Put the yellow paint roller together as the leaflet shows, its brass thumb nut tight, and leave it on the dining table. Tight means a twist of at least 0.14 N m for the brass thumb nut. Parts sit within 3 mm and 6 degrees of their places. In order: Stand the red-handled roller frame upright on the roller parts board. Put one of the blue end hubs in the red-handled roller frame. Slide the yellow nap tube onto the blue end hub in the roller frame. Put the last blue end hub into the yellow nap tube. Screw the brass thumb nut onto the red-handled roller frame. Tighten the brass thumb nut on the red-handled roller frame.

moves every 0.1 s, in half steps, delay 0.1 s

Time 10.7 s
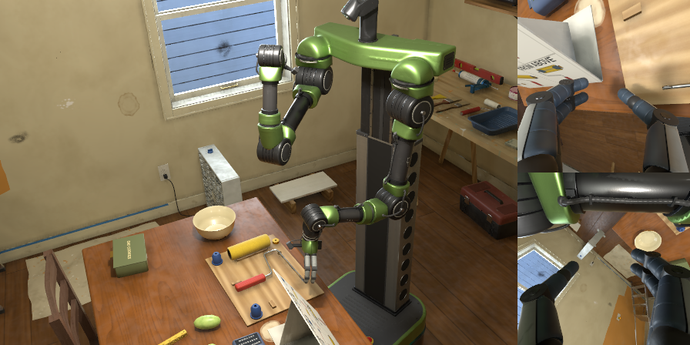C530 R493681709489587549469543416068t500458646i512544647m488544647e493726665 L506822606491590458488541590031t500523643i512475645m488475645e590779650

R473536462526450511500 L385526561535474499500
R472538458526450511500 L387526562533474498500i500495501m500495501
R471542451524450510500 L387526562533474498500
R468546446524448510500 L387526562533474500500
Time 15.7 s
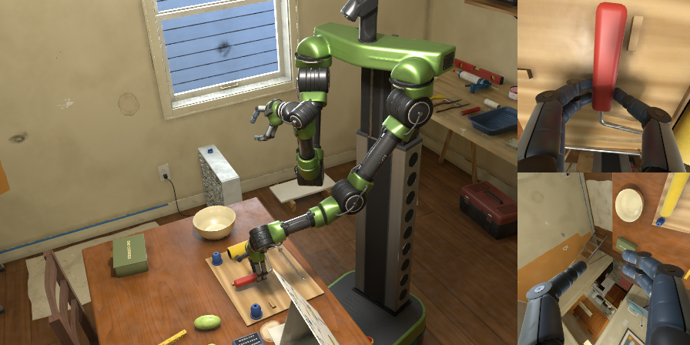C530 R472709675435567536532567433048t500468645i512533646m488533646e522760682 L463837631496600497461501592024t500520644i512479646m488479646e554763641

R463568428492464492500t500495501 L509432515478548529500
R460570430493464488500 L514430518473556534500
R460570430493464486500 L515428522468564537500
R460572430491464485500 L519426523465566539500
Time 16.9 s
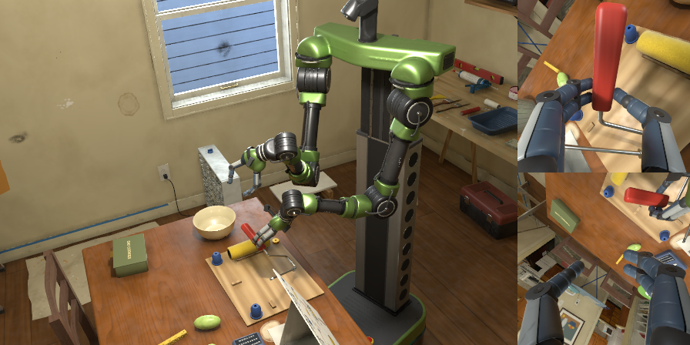C530 R454747637448585489580543457056t500463646i512536646m488536646e517767694 L469804639423564495542557571023t500520644i512479646m488479646e586778652

R490582419489472481500 L518470517468564552500
R494586418490474483500 L518482517470564552500
R499590417490476483500 L518490519471564555500
R501596416489476485500 L519504521471564555500
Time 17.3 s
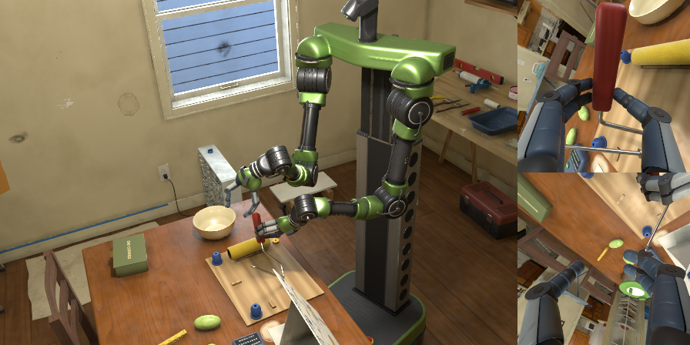C530 R453763621462589477590531469056t500463646i512536646m488536646e516767695 L471800643409536521541582539023t500520644i512479646m488479646e594780653

R503604416489478485500 L519516523473564557500
R507614417491478485500 L518528525473562557500
R508620420491480485500 L518540525473560555500
R512630422489480485500 L519550523474556551500
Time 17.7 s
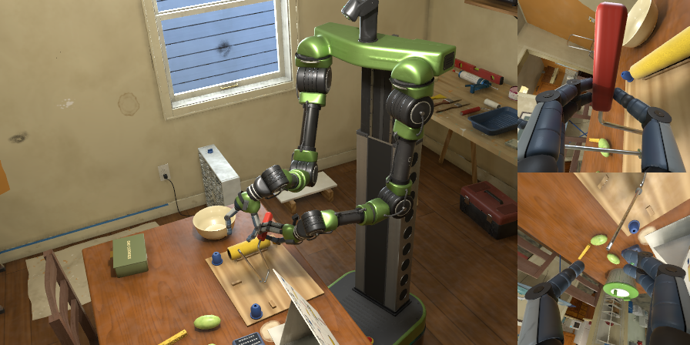C530 R454782607473591469595522479056t500463646i512536646m488536646e516768695 L474804648414512549521597513023t500520644i512479646m488479646e598780654

R514638429488480484500 L517554521478548546500
R518648437488482484500 L514554516482538537500
R522654446486484482500 L511548513487528526500
R526654455487486480500 L508538510492518516500
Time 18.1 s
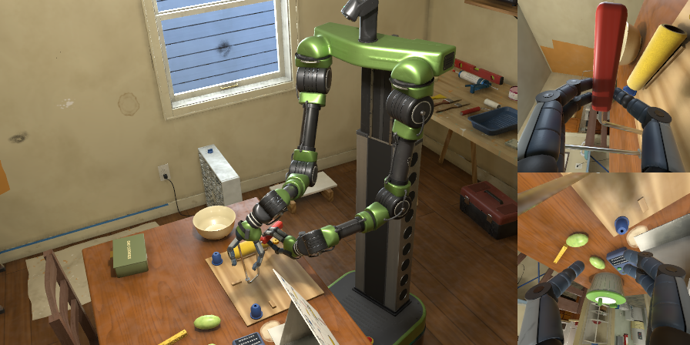C530 R457804597483591463598513487056t500463646i512536646m488536646e515767696 L476812650424502565504600502023t500520644i512479646m488479646e594780652

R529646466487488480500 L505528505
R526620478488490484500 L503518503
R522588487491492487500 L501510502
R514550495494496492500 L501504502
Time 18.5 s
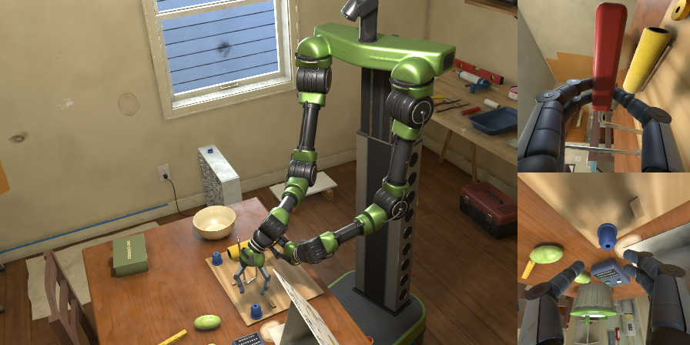C530 R461825592495590456600502492056t500463646i512536646m488536646e515767695 L477816651427500568500600500023t500520644i512479646m488479646e593780651

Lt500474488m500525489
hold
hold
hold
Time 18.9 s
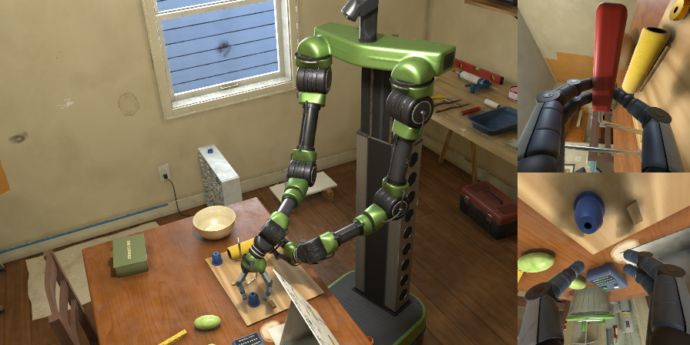C530 R462828592497589455600500493056t500463646i512536646m488536646e514767695 L477817651427500568501600500024t500520644i512479646m488479646e593780651

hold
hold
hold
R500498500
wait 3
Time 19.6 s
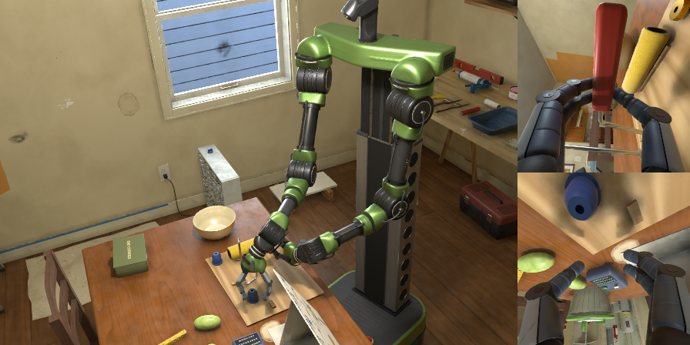C530 R462828592497589455600500493056t500463646i512536646m488536646e514767695 L477817651427500568501600500024t500520644i512479646m488479646e593780651

R500498506500502500500
R501498513500506500500 L501496502
R500498523500510500500 L507492506499502502500
R500498533500514500500 L512490511
R500498539499518502500 L520490520501504502500
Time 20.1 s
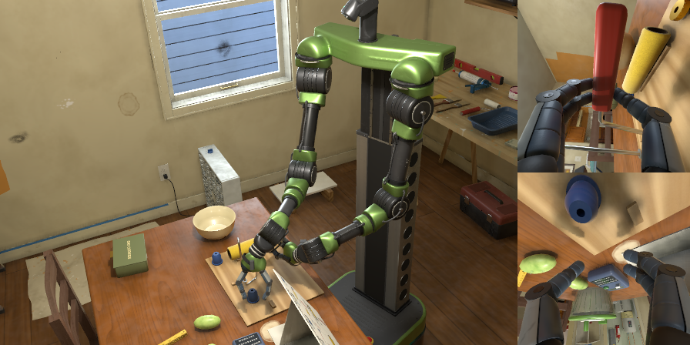C530 R462828594495589455599500489056t500463646i512536646m488536646e515768697 L477816651427500569500600500024t500520644i512479646m488479646e594780651

R499496543499520502500 L526492527501506502500
R499496543499522502500 L534496536503506503500
R497496543500522500500 L539498541503508503500
R497498543500522500500 L538502539503508503500
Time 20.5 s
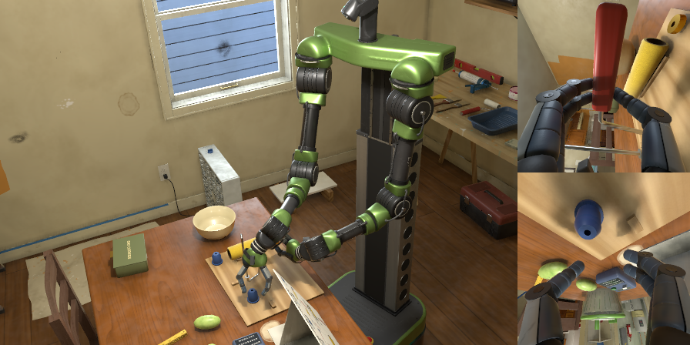C530 R461828601489589456597500478056t500463646i512536646m488536646e517771702 L481815656429499570499600501024t500520644i512479646m488479646e598780654

R498498541500522500500 L533504533
R498500541500520500500 L523506524501504502500
R498500539500520500500 L514508516
R498500532500516500500 L508506508
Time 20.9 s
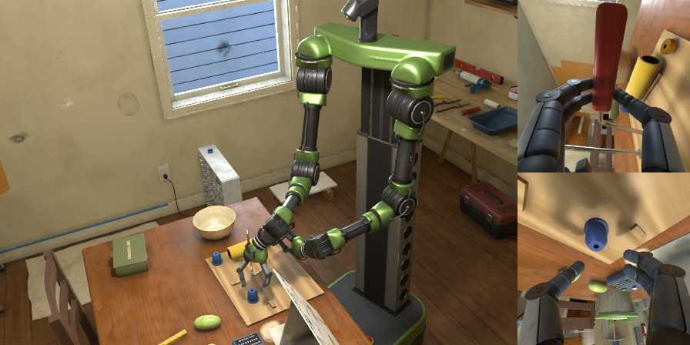C530 R460828608484589457594500465056t500463646i512536646m488536646e519773706 L487816661432497573498600502024t500520644i512479646m488479646e602781655

R500500525500512500500 L505504503500502500500
R500498515
hold
hold
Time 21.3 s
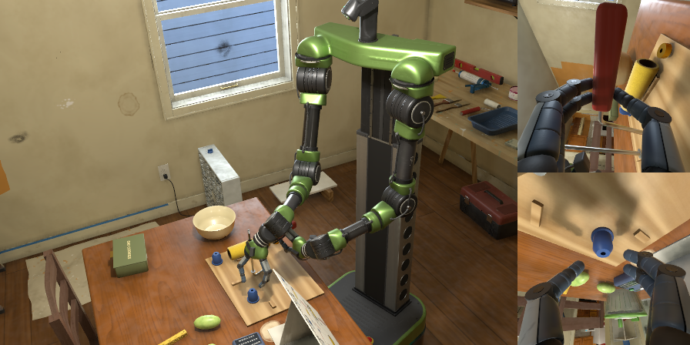C530 R460828611482589458592500460056t500463646i512536646m488536646e519774707 L487817661432497573498600502024t500520644i512479646m488479646e602781655

hold
R502504501
R500512500
R499522498 Lt500474489i500525489
R497530495500502500500
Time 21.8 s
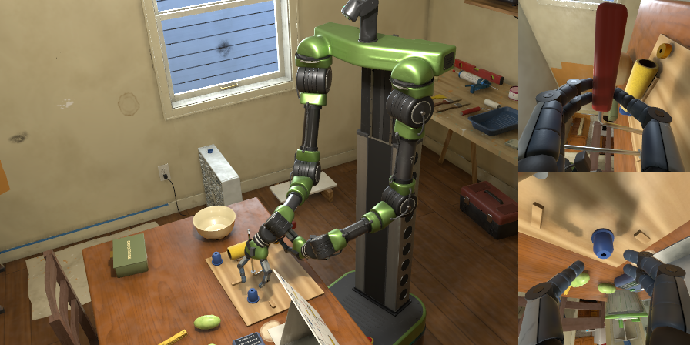C530 R460829611482589458592500460056t500463646i512536646m488536646e519774707 L487817661432497573498600502024t500520644i512479646m488479646e602781655

R498536493
R498538491
R498538493
R498536493
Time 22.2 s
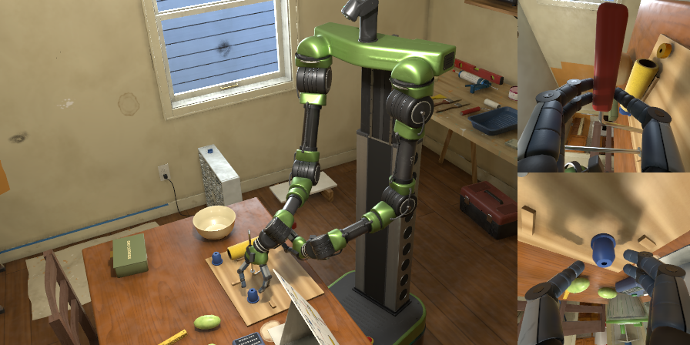C530 R459835610481589459591500459056t500463646i512536646m488536646e518772704 L487817661432497573498600502024t500521644i512480646m488480646e602781655

R499530496
R499520496
R500512500
hold
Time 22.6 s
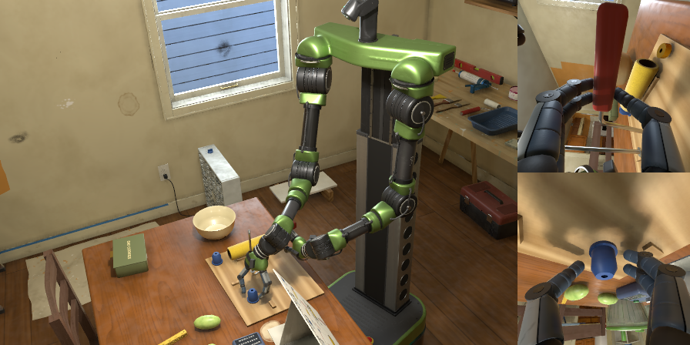C530 R459840608481589458591500459056t500463646i512536646m488536646e518771702 L487817661432497573498600502024t500521644i512480646m488480646e602781655

hold
hold
Rt500504500i500496500m500496500
Rt500512500i500488500m500488500
Rt500512500
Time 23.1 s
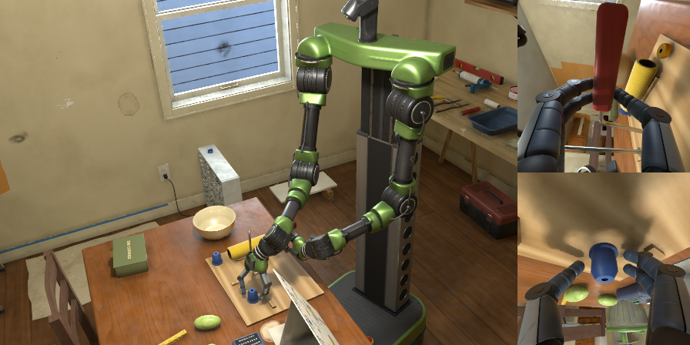C530 R459841609481589458591500459053t500465646i512534646m488534646e517771702 L487817661432497573498600502024t500521644i512480646m488480646e602781655

Rt500512500i500488500m500488500
Rt500504499i500497500m500497500
Rt500514495i500490497m500490497
Rt500524489i500482493m500482493
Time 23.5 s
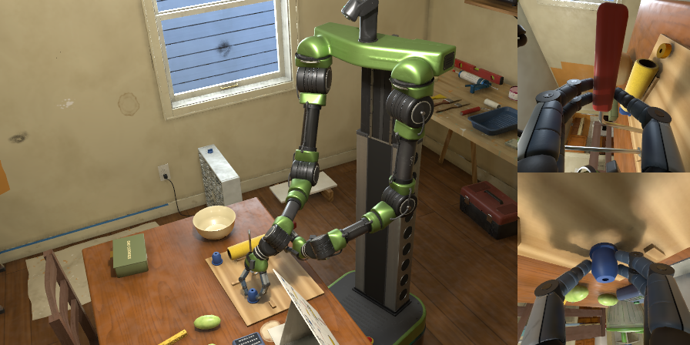C530 R459841609481589459591500459031t500476645i512524647m488524647e517771702 L487817661432497573498600502024t500521644i512480646m488480646e602781655

Rt500530486i500476491m500476491
R502496501
R502490501t500523491i500481494m500479493
R500478500t500519493i500484495m500482494
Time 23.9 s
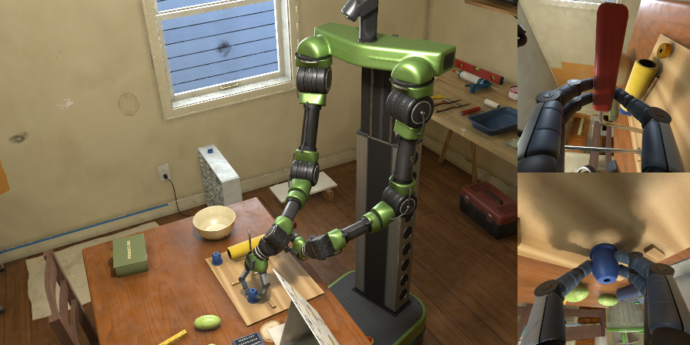C530 R459841608481589459591500459028t500478644i512523646m488524646e518771702 L487817661432497573498600502024t500521644i512480646m488480646e602781655

R499460496497496503500
R497442489493492511500
R492424473488482524500
R489408456480472536500
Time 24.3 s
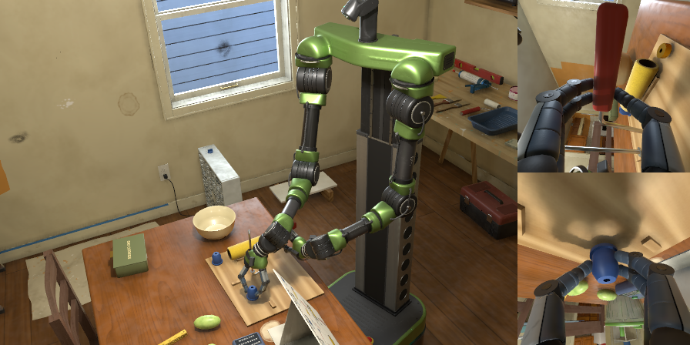C530 R458833606478587455593504463029t500478644i512523646m488524646e519772705 L487817661432497573498600502024t500521644i512480646m488480646e602781655

R490398442473460547500
R494390436469450554500
R501388440468444560500t500522491i500481494m500480493
R507388448469440562500t500525489i500479492m500477492
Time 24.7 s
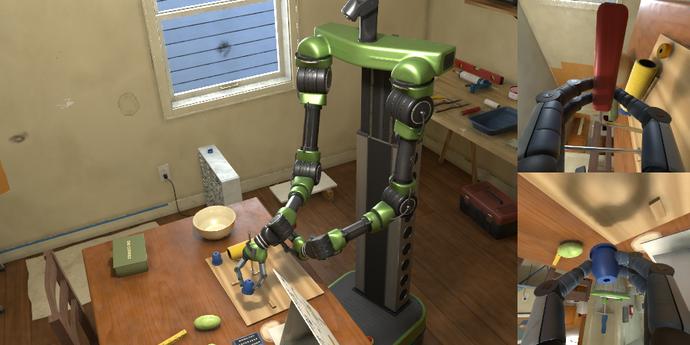C530 R456815596470571436595527485029t500478644i512523646m488524646e521775710 L487817661432497573498600502024t500521644i512480646m488480646e602781655

R512392462472436561500t500528487i500477491m500475490
R517400473474432559500
R521412489480426555500
R524420502485424552500t500527488
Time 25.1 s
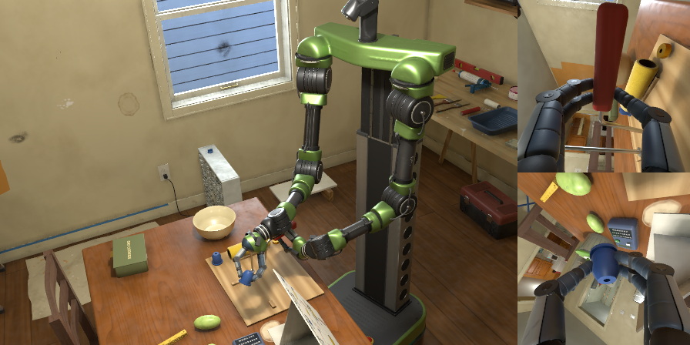C530 R459797589477550417581557513028t500478644i512523646m488524646e522777717 L487817661432497573498600502024t500521644i512480646m488480646e602781655

R516438517493428542500
R505450528500436531500
R494458538511440521500
R486458546521440514500
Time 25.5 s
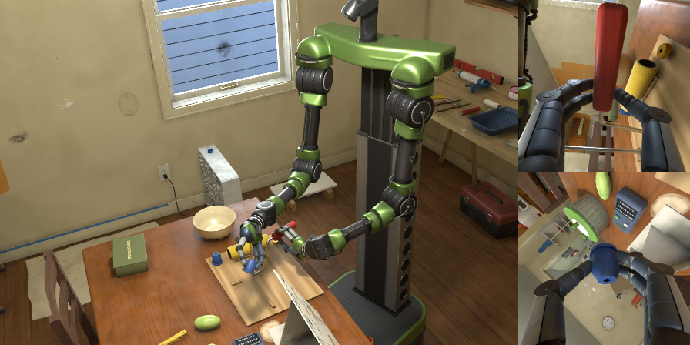C530 R461788592501547412557572539028t500478644i512523646m488524646e519777720 L487817661432497573498600502024t500521644i512480646m488480646e602781655

R479456557530438510500
R474456568540440504500
R474456578549444500500
R477460587556448498500 L501498502
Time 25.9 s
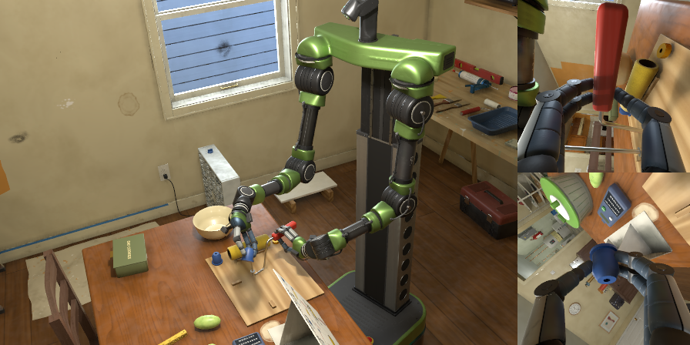C530 R458782602527563427535564568028t500478644i512523646m488524646e509774716 L487817661432497573498600502024t500521644i512480646m488480646e602781655

R485466597563450498500
R497474609566452499500
R505482615570454500500
R511486618570458500500
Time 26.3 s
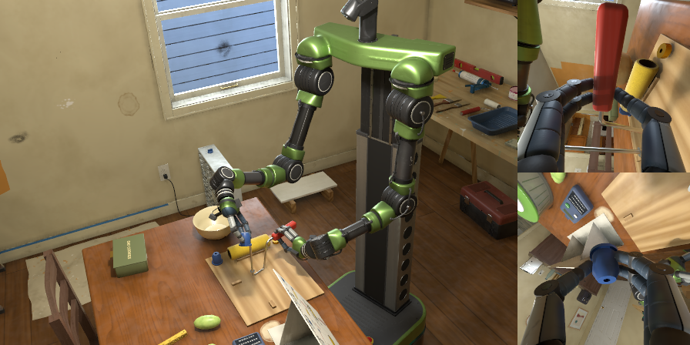C530 R457778620542583464513534593028t500478644i512523646m488524646e497768709 L487817662432497573498600502024t500521644i512480646m488480646e602781655

R512488606565466498500
R509490585550474498500
R506492557533482498500
R504494532519490499500
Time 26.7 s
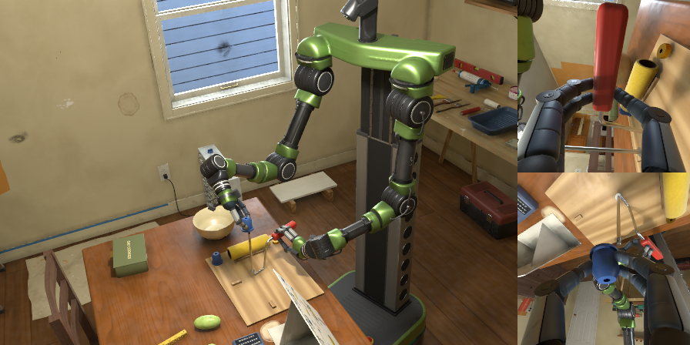C530 R458777636546589498497504600028t500478644i512523646m488524646e492764706 L487817662432497573498600502024t500521644i512480646m488480646e602781655

hold
Rt500522492i500480493m500478492
Rt500518494i500483495m500482494 Lt500473487m500524490
hold
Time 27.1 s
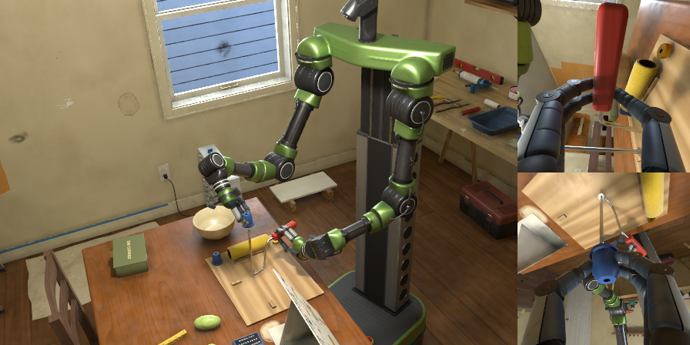C530 R458777638546589502496500600028t500478644i512523646m488524646e492763705 L487817662432497573498600502024t500521644i512480646m488480646e602781655

hold
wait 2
R504498499
hold
hold
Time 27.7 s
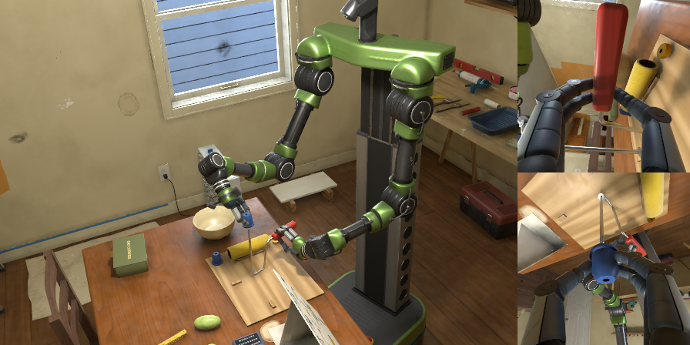C530 R458777637546589502496500600029t500477644i512522646m488523646e492763705 L487817662432497573498600502024t500520644i512480646m488480646e602781655

hold
R502500501501500502500
R504502499503500505500
R505506497504500509500
R505510497505500512500
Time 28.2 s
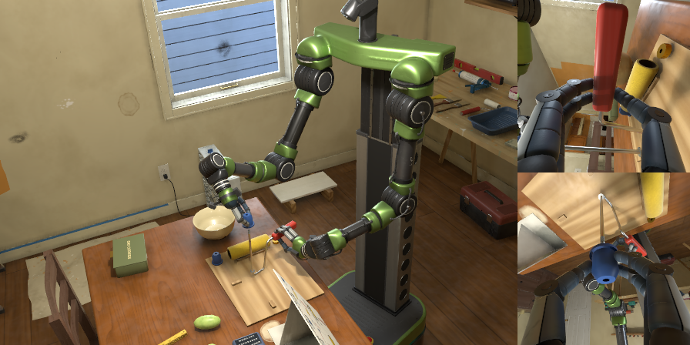C530 R458777637545589503496499600029t500477644i512522646m488523646e492764705 L487817662432497573498600502024t500520644i512480646m488480646e602781655

R505514497
R504518499504500507500
R504522501
R502524501
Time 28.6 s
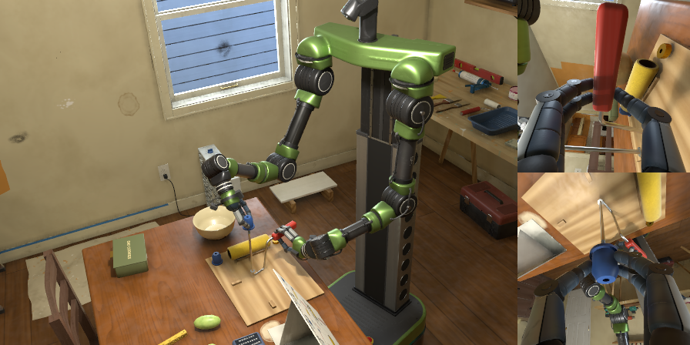C530 R459780637540591505496496600029t500477644i512522646m488523646e494764705 L487817662432497573498600502024t500520644i512480646m488480646e602781655

R502526501
R502530501
R501544502
R501558502
